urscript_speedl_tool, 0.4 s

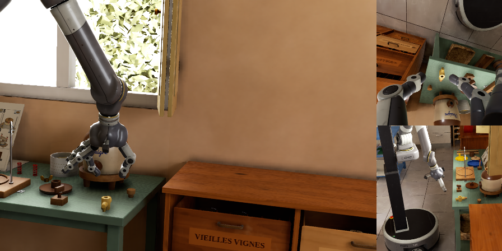R -223 429 1582, -3 94 33, -100 -3 -1, 55, tips 0 -44 176, 30 125 157, 0 34 178, -30 125 157. Camera 1320, 1 17 99, 100 -6 0

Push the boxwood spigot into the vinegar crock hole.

speedl(in_tool([-0.111, 0.038, 0.196, 0.01, -0.28, 0.04]), a=5)
rq_move(189)
set_thumb([0.000, 0.007, -0.003])
set_index([0.000, 0.000, 0.002])
set_middle([0.000, -0.007, -0.003])
set_ring([0.000, 0.000, 0.002])
